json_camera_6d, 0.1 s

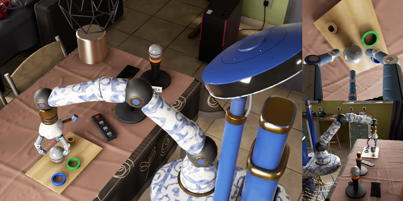R -360 177 1685, -1 73 69, -4 68 -73, 73, tips 0 -44 146, 38 22 146, -39 22 146. Base. Camera 2109, 0 -73 -68
{"arm": {"position": [-0.360, 0.177, 1.685], "rotation": [0.999, 0.033, -0.025, -0.041, 0.685, -0.728], "gripper": 0.073, "thumb": [0.000, -0.044, 0.146], "index": [0.038, 0.022, 0.146], "middle": [-0.039, 0.022, 0.146]}, "base": [0.000, 0.000, 0.000]}

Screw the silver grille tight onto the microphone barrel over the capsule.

{"arm": {"position": [-0.360, 0.194, 1.701], "rotation": [0.999, 0.033, -0.025, -0.040, 0.685, -0.727], "gripper": 0.073, "thumb": [0.000, -0.044, 0.146], "index": [0.039, 0.023, 0.146], "middle": [-0.038, 0.022, 0.146]}, "base": [0.000, 0.000, 0.000]}
